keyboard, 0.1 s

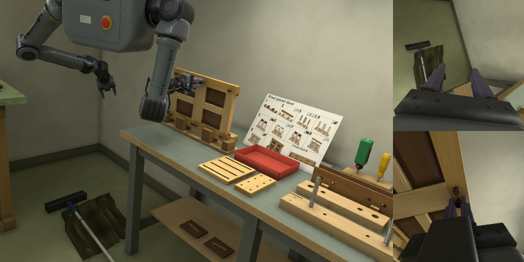R 58 345 1652, 71 1 71, 3 -100 -2, 14. L -444 522 1883, 6 79 61, 91 -30 29, 58. Base. Camera 1452, 4 34 94, 99 -12 0

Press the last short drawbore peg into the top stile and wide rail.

R> d1 w2 k1 j1 x14
